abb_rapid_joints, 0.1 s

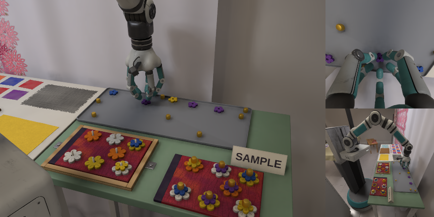R joints -20 52 83 0 45 -46, 639 215 42, 0 -1 -100, 41 91 -1, 31, tips 0 -24 147, 23 -7 146, 14 19 147, -14 19 146, -23 -7 146. Torso joints 696. Base. Camera 65 -366 491, 63 56 -53, 65 -76 -3
MoveAbsJ [-20.3,51.7,82.9,-0.2,45.5,-45.5], vmax, fine, tool0;
g_MoveTo 31.4;
Set_thumb [0.0,-23.7,146.7];
Set_index [22.7,-7.4,146.4];
Set_middle [14.3,19.1,146.6];
Set_ring [-14.0,19.1,146.3];
Set_little [-22.7,-7.1,146.4];
Set_torso [695.7];
Set_base [0.0,0.0,0.0];

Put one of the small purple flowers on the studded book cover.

MoveAbsJ [-20.1,52.0,83.3,0.7,44.1,-48.4], vmax, fine, tool0;
g_MoveTo 31.5;
Set_thumb [0.0,-23.8,146.7];
Set_index [22.4,-7.2,146.4];
Set_middle [14.3,19.2,146.6];
Set_ring [-13.9,19.2,146.2];
Set_little [-22.8,-7.1,146.4];
Set_base [-0.1,0.0,0.0];
